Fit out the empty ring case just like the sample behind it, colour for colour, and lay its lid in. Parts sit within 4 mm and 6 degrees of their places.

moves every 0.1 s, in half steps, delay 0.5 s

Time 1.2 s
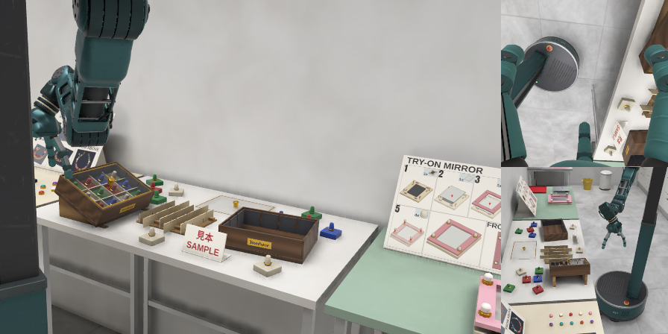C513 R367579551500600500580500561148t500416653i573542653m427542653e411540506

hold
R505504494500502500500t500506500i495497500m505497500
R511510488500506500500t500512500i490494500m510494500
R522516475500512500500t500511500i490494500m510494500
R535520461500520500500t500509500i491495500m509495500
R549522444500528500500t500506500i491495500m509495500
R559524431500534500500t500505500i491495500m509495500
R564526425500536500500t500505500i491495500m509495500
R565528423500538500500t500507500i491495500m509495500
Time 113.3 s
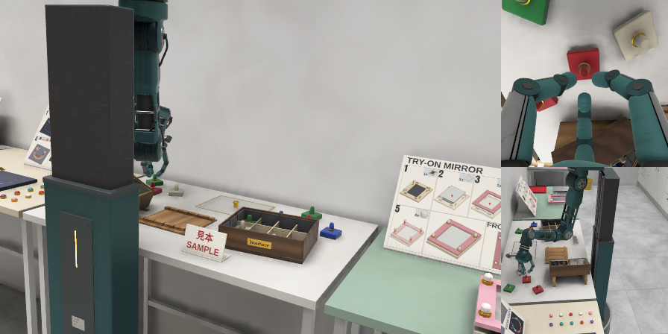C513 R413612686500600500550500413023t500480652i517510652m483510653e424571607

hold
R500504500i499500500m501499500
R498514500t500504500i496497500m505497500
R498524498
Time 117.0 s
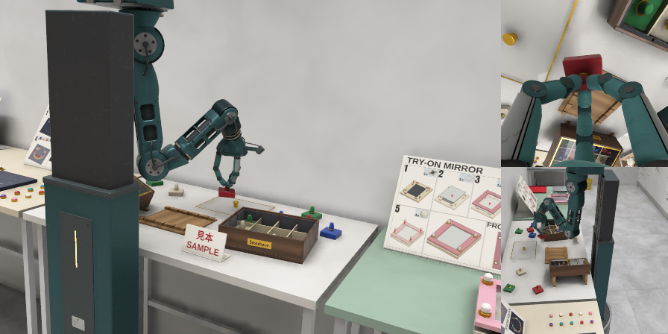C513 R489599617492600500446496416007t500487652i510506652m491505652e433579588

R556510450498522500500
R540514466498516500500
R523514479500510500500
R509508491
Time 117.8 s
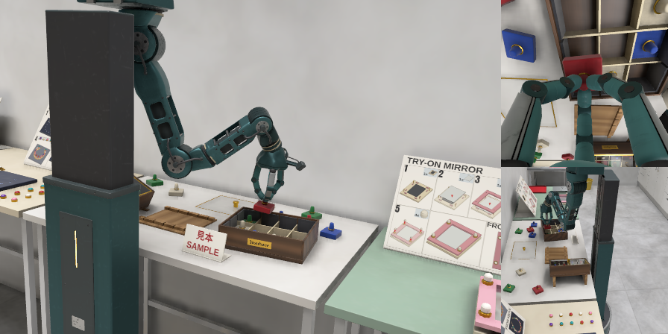C513 R518601591490599503418493443007t500487652i510506652m491505652e453575583

R502514502498500498500
R503526505497498495500
R501530506
R501528504
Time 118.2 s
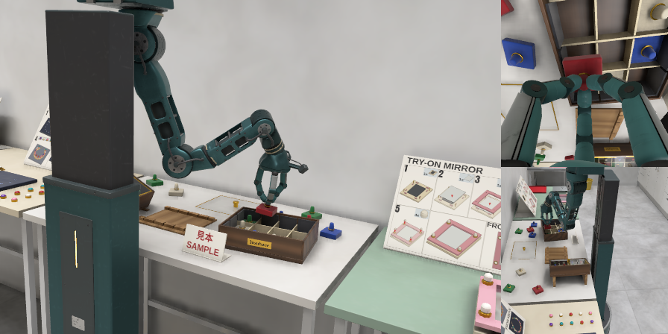C513 R520602590490599504417493445007t500487652i510506652m491505652e453575583

R502522502
R502516502
R502510500
R504506499
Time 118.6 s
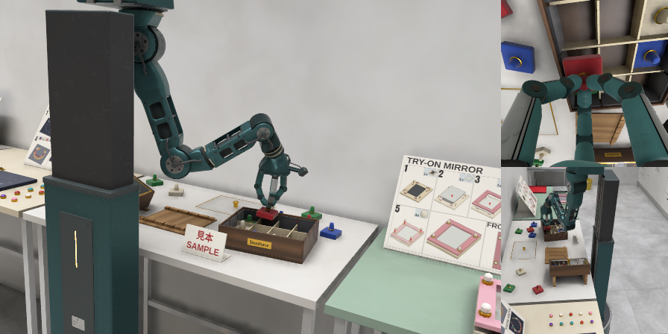C513 R520606590491600502417494445007t500487652i510506652m491505652e451576583

R504506499500500498500
R500510500499500494500
R494518499500500490500
R490520499500500484500
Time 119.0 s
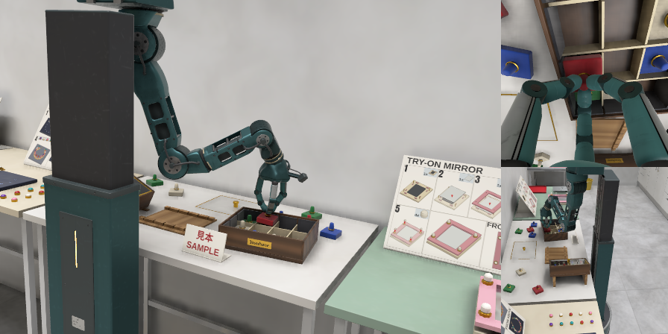C513 R520610591492600502417494445007t500487652i510506652m491505652e450576584

R490520497504500484500
R492518497506500489500
R496516497505500493500
R498514500
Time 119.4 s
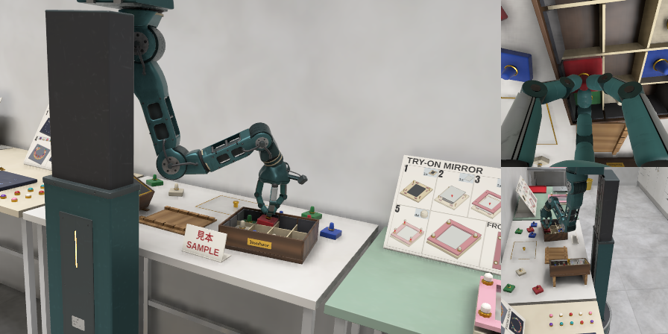C513 R521612590494600501417496445007t500487652i510506652m491505652e448576584

R500510500
hold
hold
hold
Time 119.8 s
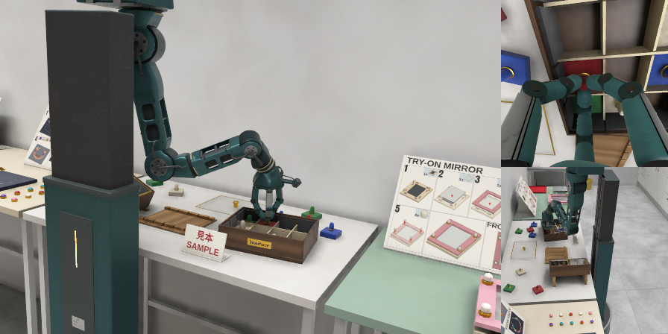C513 R519616590503600504417505445007t500487652i510506652m491505652e440578584

R500500500t500508496i490494494m510494494
R500498500t500501500i499500500m501500500
Rt500499500i501500500m499500500
R500496500t500498500i501501500m499501500
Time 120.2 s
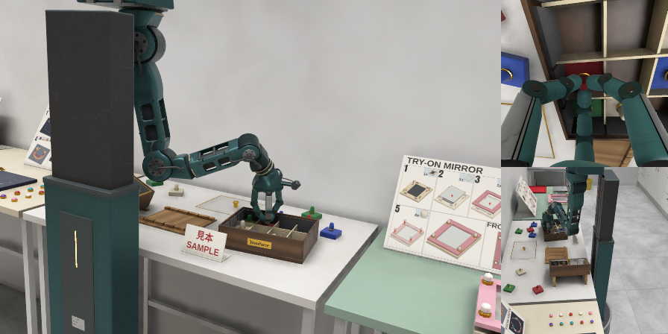C513 R519618590505600505417507445007t500487652i510506652m491505652e439579584

R500488500t500498499i501501499m499501499
R500478500t500498499i502501499m498501499
R502466502t500495500i506503500m494504500
R503458509500500502500
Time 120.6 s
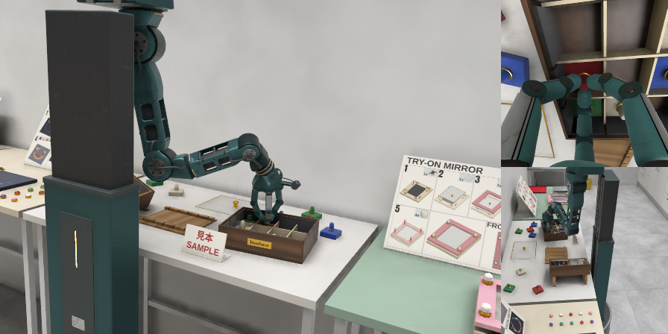C513 R519618590504600505417506445008t500486652i511506652m490506652e439579584

R509462522
R517474535498502502500
R526488553
R532498568495500503500
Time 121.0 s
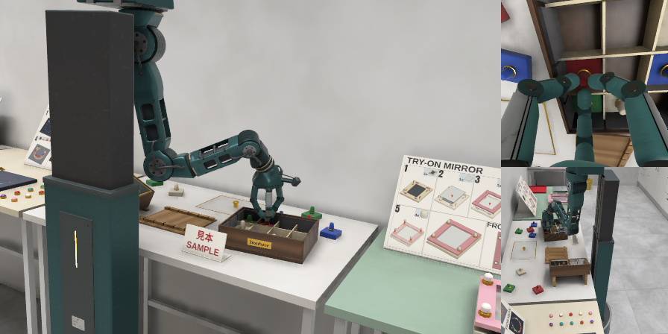C513 R519614590505600505417507445013t500483652i513507652m488507652e439579584

R537512578495500503500
R536524580495502503500
R532534572
R526536558498500502500
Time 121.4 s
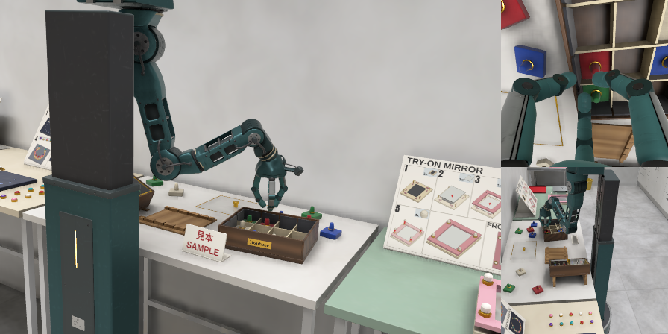C513 R521608594504600504417505445024t500479652i518510653m483510652e444578584

R518532539
R511524522
R505512509
hold
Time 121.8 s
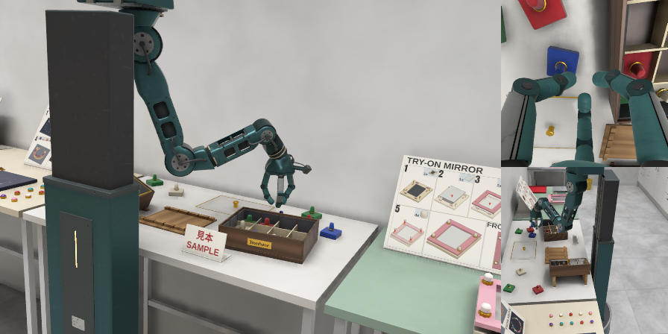C513 R529611612501600500416501446024t500479652i518510653m483510652e452575590

hold
hold
R500514500500502500500t500505500i495497500m504498500
R500524500
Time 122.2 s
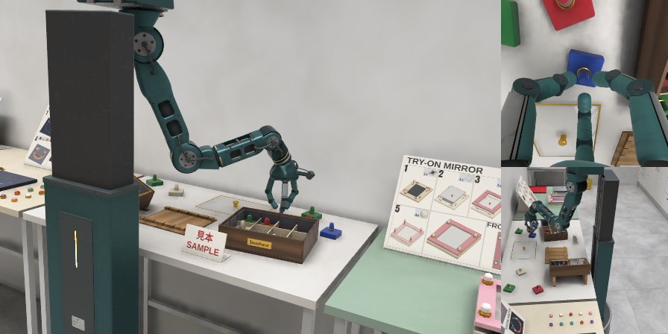C513 R533617619500600499416499446024t500479652i518510653m483510652e456574593

R498520500t500505500m504498500
R500510500t500505500i495497500m504497500
Rt500505500i495497500m504497500
Rt500505500i495497500m504497500
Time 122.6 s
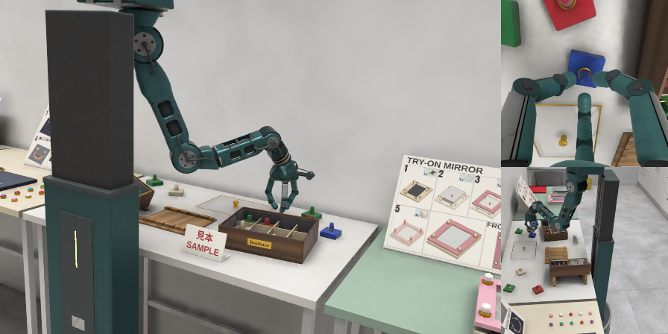C513 R533617619500600500416500446024t500479652i518510653m483510652e456574593

R500494500t500501500i498499499m501499500
R500484500t500506496i490494494m509495495
R501462496500498500500t500513492i483490488m516491489
R500440488t500517490i479488485m521488485
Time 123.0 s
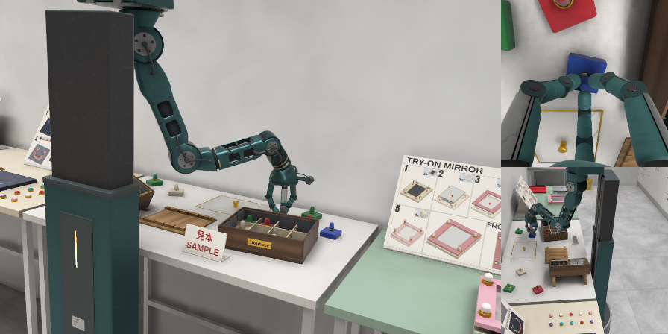C513 R533621619500600500416500446012t500486653i512507653m487507653e455574593

R500426474502492502500t500515492m520489487
R503424456503488505500t500513493i482490488m517490489
R504432434503482507500t500515492i480489487m519489487
R504448420503478507500
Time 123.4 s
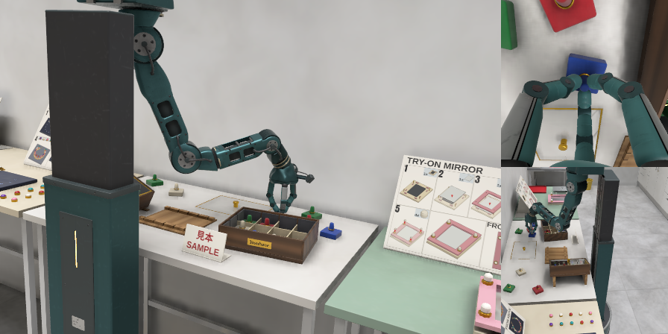C513 R533620619500600500416500446009t500487653i511506653m488507653e455574593

R506472410503474509500
R506492410503474509500
R504506420503478509500
R504514436503482507500
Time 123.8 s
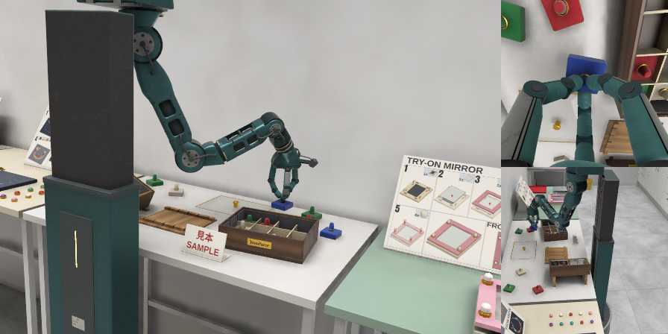C513 R533604612499600501419500441007t500488652i510506652m489506652e459573592

R503518456501488504500t500512493i483490489m516490489
R500516474500494502500t500510495i486492492m513492492
R500510488
R500504498500498500500
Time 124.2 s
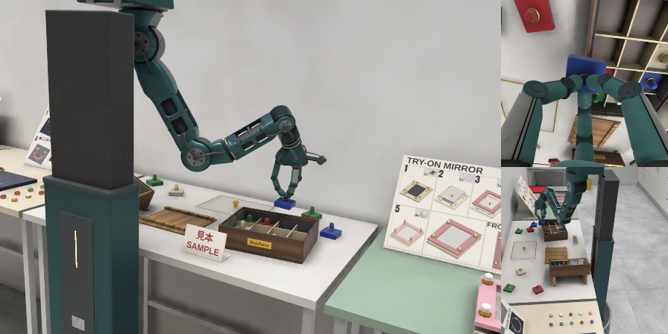C513 R534599593493600503432497427007t500488652i510506652m489506652e466569584

Ri486492491
hold
R500502500
R500514500500502500500
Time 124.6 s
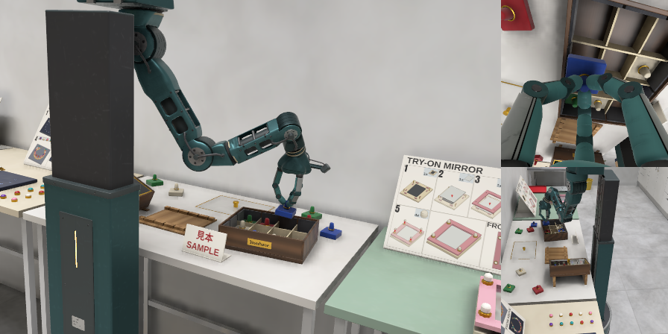C513 R534602585490599503437496422007t500488652i510506652m489506652e468568579

R502526498500504498500
R502530500
R502528502
R499522504
R502516502
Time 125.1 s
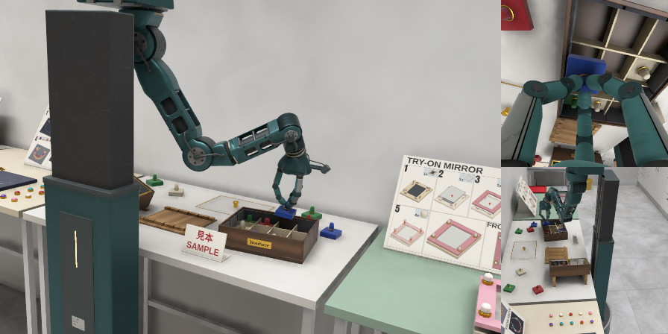C513 R534602585490599503438497422007t500488652i510506652m489506652e468568579

R504510501
R506506499
R502508500498500498500
R498510500499500496500
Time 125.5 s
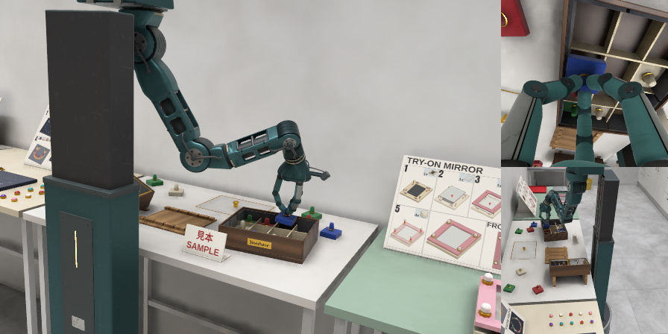C513 R535608585491600504437497423007t500488652i510506652m489506652e466569579

R494514499500500490500
R492518499502500484500
R490522497506500485500
R493520495508500487500
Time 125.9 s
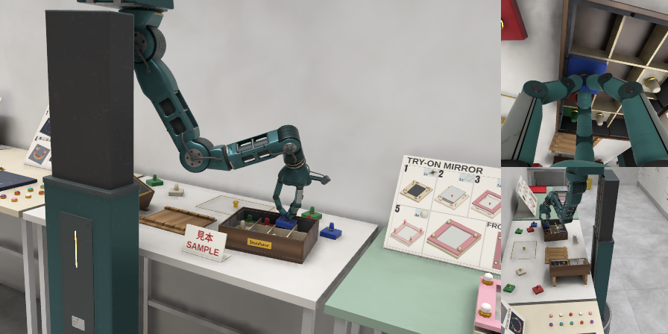C513 R535611585491600504437497423007t500488652i510506652m489506652e466569579

R496516497507502491500
R498514500
R498508500500500500500
hold
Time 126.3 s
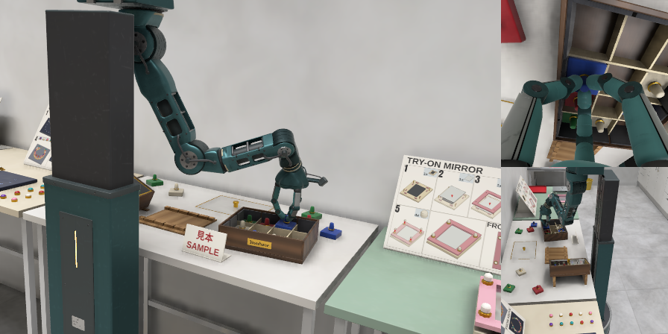C513 R535613585496600503437500423007t500488652i510506652m489506652e461572579

R500500500
hold
Rt500508496i489494494m510493494
Rt500503499i496498498m504498498
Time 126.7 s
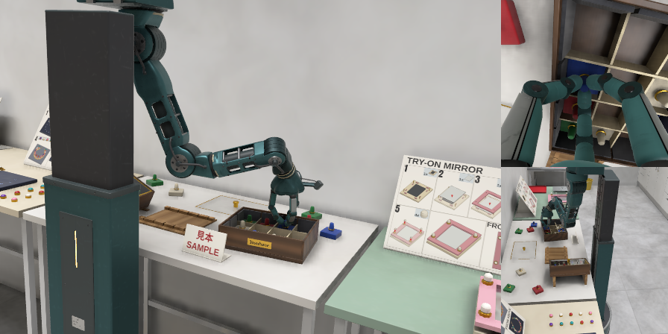C513 R534617585504600508436509423007t500488652i510506652m489506652e456574579

R500498500t500499500i501500500m499500500
Rt500499500i501501500
R500494500t500498500i501501500m499501500
R500486500t500498500i502501500m498501500
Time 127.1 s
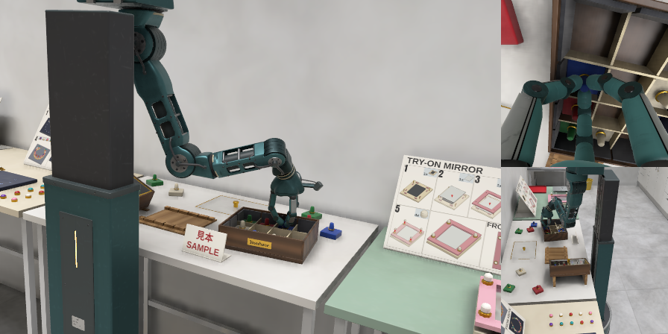C513 R534618585504600508437509423007t500488652i510506652m489506652e456574579

R500476500t500494500i506503500m495503500
R495462503500498500500
R490452511500496500500
R478458525500490502500
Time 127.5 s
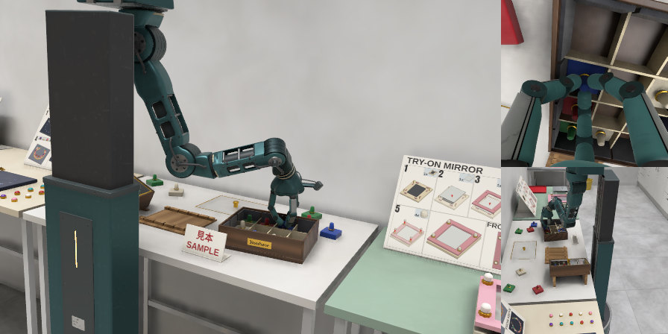C513 R534618585504600508437509423011t500486652i512507653m488507653e456574579

R464470537500484502500
R447482555498478502500
R435490567498474502500
R430496574500470502500
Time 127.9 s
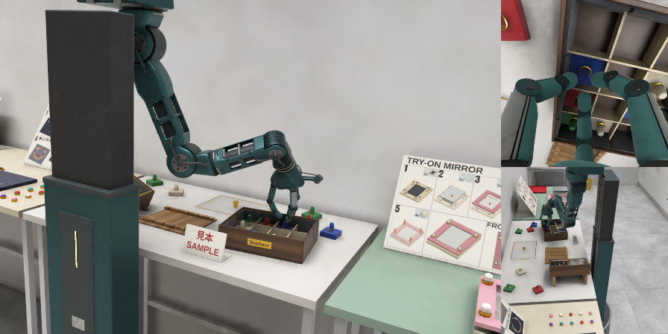C513 R533611585504600508437509423022t500481652i517510653m483510653e457573579

R428500576500468502500
R428502576498468502500
R428504576498468500500
R428506574500468500500
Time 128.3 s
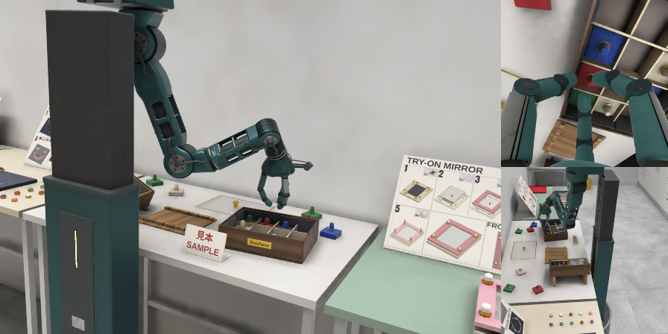C513 R524605594503600507448507415024t500480652i518510653m482510653e454575581

R426508576500468502500
R428508576500470502500
R428508576500470502500
R428508576500468500500
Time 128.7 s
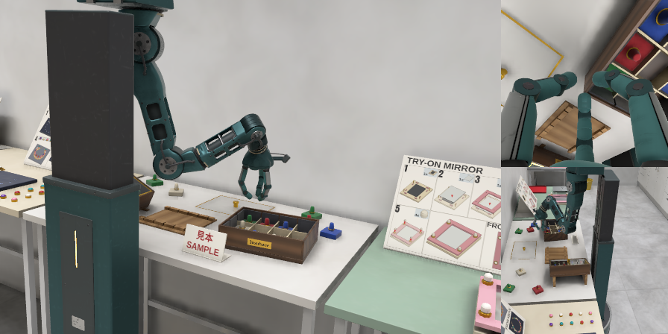C513 R511605608501600506466506406024t500480652i518510653m482510653e445577586

R426508576500468500500
R428508576500470500500
R428510576500470502500
R428510576500468502500
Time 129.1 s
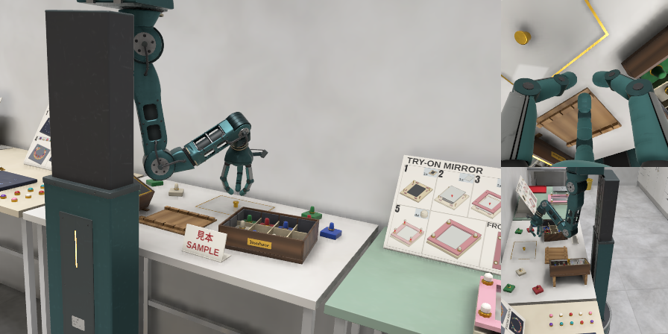C513 R493607626500600504491504400024t500480652i518510653m482510653e436579588

R428510576500468500500
R427510578500468500500
R427510578500470500500
R427510578500470500500
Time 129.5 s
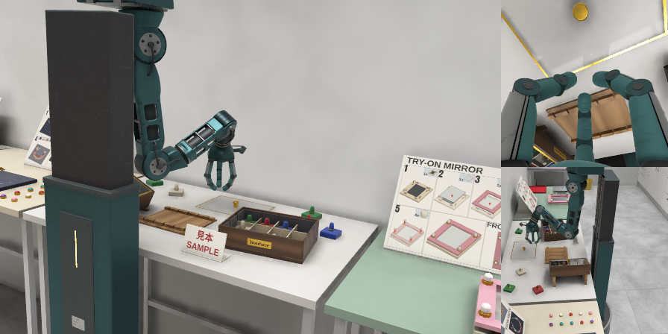C513 R480608640499600503511503401024t500480652i518510653m482510653e432579589

R427510578500468500500
R428510576500468500500
R430512574502470500500
R439514568502474500500
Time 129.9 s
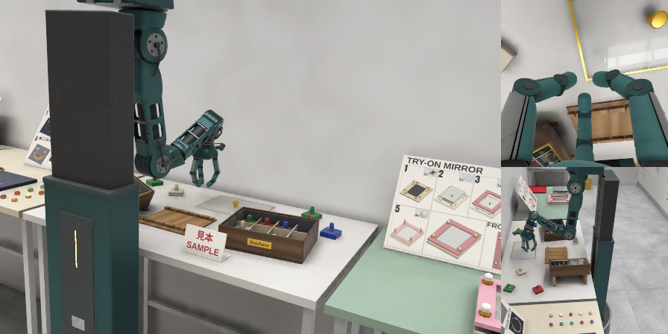C513 R462611659499600501537501407024t500480652i518510653m482510653e432579593

R449514555500478500500
R466516539500484500500
R480516523502490502500
R490510511
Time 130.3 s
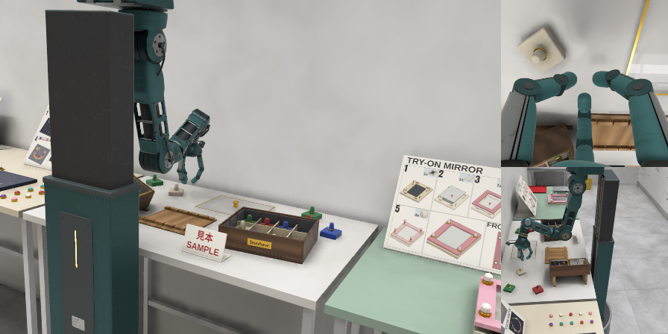C513 R448613672500600499555500417024t500480652i518510653m482510653e432578602

hold
hold
hold
R502512500t500503500i497498500m503498500
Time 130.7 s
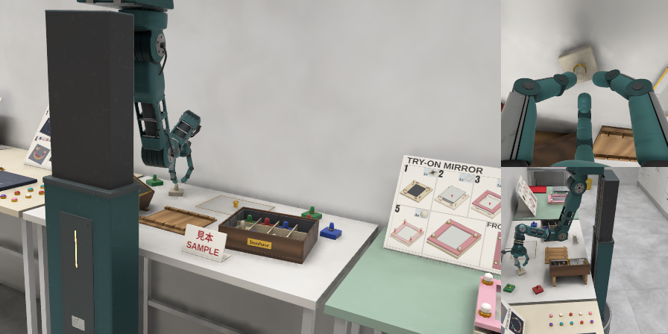C513 R437616684501600499568499427024t500480652i518510653m482510653e432576610

R502522500t500505500i495497500m505497500
R500520498t500505500
R500510500t500505500i494497500m505497500
Rt500505500i494497500m505497500
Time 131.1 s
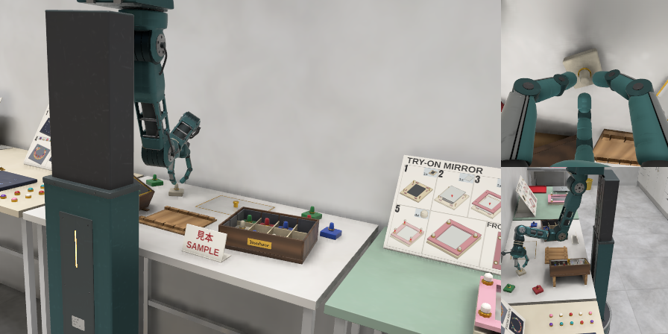C513 R436617685500600500569500428024t500480652i518510653m482510653e432576611

Rt500505500i494497499m505497500
R500494500t500503499i495497498m504498498
R502486498500502500500t500508495i488493492m512493492
R507470493500504498500t500514491i480489486m519489486
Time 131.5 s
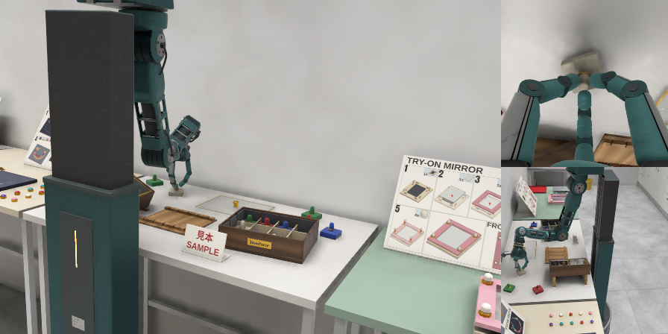C513 R436621685500600500569500428014t500485652i514508653m487508653e432576610

R517454484500508498500t500516491i479488485m520488486
R531442470500516500500t500511495i485491491m514492492
R545442456500522502500
R559452442500530500500t500512493i483490489m515491490
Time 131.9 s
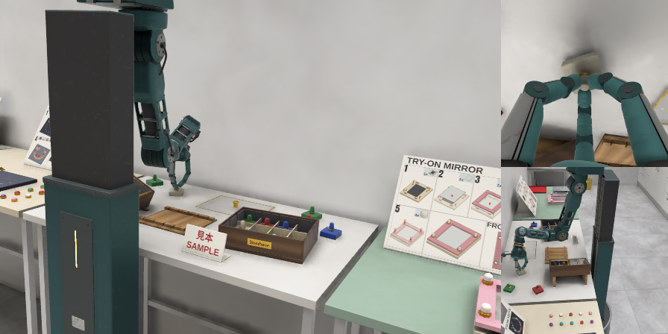C513 R436620685500600500569500428009t500487653i511507654m489506653e432576610

R569464434498536500500t500514492i481489487m518490488
R573474430498538500500t500515492i480488486m519489487
R576480429498538500500t500515492
R576486429498538500500
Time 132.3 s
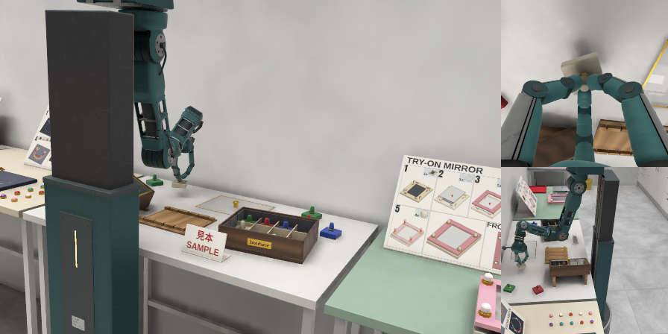C513 R441610681500600501563500422007t500488652i510506653m490506652e432576609

R578490429498538500500
R578494427498538500500
R576494429498540498500
R576496429498540498500
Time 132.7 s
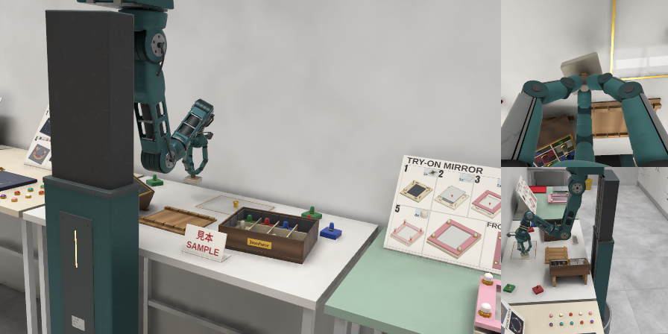C513 R456603667500600501541501409007t500488652i510506653m490506652e434578602

R576496429498538500500
R578496429498538500500
R578498429498538498500
R578500429498538498500
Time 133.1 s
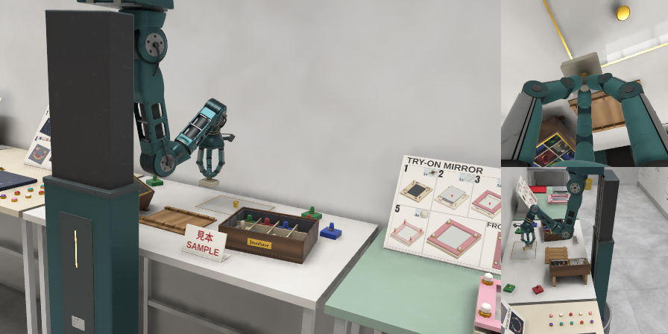C513 R472600652499600501514501401007t500488652i510506653m490506652e435579596

R578498429498538500500
R578498427498538500500
R576498429498538498500
R576498429498538498500
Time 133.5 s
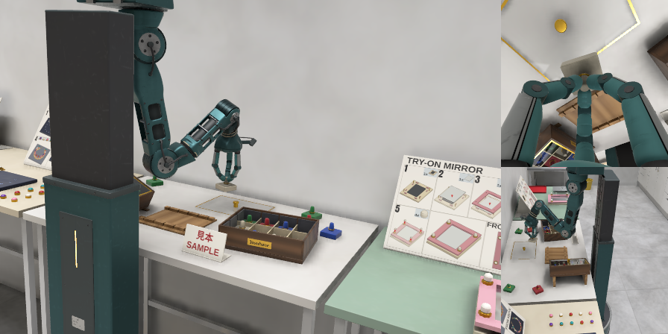C513 R488600636499600500485500401007t500488652i510506653m490506652e437579592

R576498429498538500500
R576498429500540500500
R576500429500540498500
R576500429498538498500
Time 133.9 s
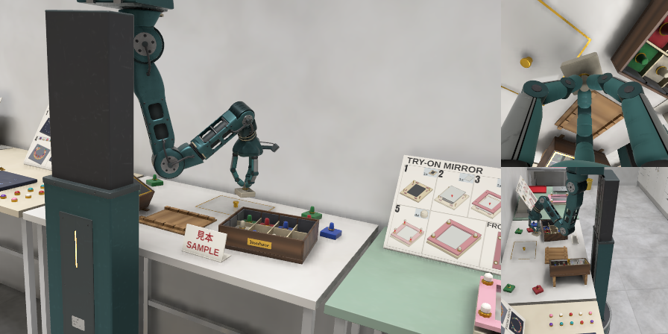C513 R502599623499600500461500408007t500488652i510506653m490506652e443578591

R575500430498538498500
R575502430498538500500
R573506430498536500500
R564508439498532498500
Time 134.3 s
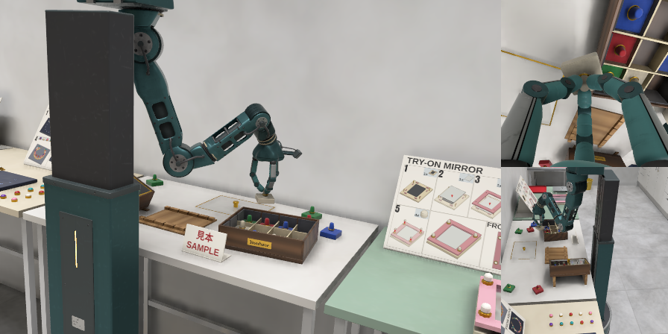C513 R520599606499600501434500425007t500488652i510506653m490506652e451576588

R552510451500526498500
R535512467500518498500
R521514479498512498500
R510510489t500513493i483489488m516490489
